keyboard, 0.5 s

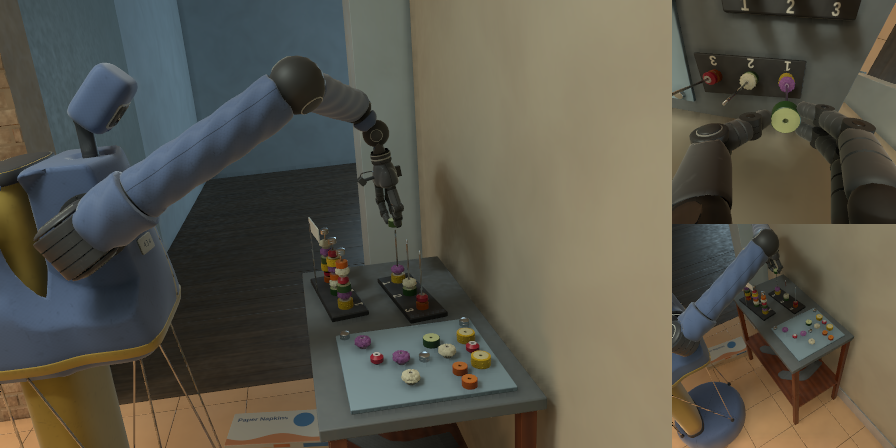R 127 510 1594, 14 99 3, -24 1 97, 31, tips 0 -27 176, 15 26 178, -15 27 178. Base. Camera 736, -3 31 95, 100 9 0

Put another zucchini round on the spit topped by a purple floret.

> a2 f27 s1 x15
